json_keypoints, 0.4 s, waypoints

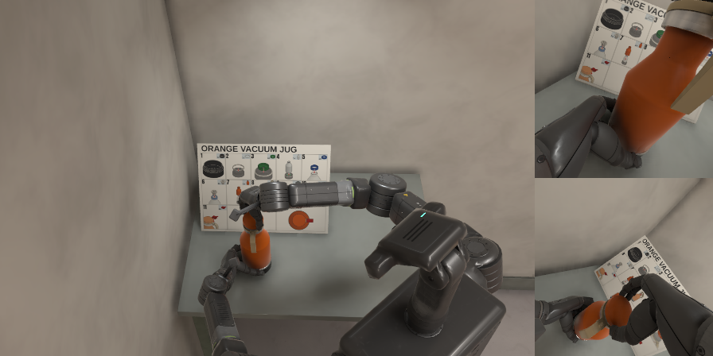R 569 -50 235, 2 -1 -100, 98 -18 2, 53, tips 15 10 124, 24 78 125, 7 79 125, -10 42 56, -22 41 51. L 568 -39 24, -22 -78 -59, -96 26 1, 85, tips 15 2 125, 24 -98 126, 6 -97 126, -10 -43 56, -22 -42 51. Base. Camera -180 473 1418, 53 -41 -74, -65 -76 -4
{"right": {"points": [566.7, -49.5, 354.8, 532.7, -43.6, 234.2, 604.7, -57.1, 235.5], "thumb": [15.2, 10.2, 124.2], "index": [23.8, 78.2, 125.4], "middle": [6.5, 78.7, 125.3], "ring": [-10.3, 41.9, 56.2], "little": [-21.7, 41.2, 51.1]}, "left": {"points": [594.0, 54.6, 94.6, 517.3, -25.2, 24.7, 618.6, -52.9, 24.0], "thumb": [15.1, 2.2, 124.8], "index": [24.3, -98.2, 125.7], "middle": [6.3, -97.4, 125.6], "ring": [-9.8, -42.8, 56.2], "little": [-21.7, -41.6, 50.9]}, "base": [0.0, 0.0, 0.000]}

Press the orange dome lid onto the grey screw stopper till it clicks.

{"right": {"points": [565.8, -49.2, 352.6, 539.9, -45.2, 231.9, 597.2, -56.0, 233.3], "thumb": [16.3, 29.2, 122.2], "index": [22.8, 68.3, 124.4], "middle": [6.5, 69.6, 123.2], "ring": [-10.6, 42.1, 56.1], "little": [-21.3, 41.2, 51.0]}, "left": {"points": [594.4, 54.8, 94.8, 524.9, -27.0, 24.9, 611.5, -50.7, 24.1], "thumb": [18.0, -29.5, 124.7], "index": [22.9, -83.8, 127.6], "middle": [5.6, -80.6, 124.6], "ring": [-10.0, -42.6, 56.0], "little": [-21.3, -41.6, 50.8]}, "base": [0.1, -0.1, 0.000]}
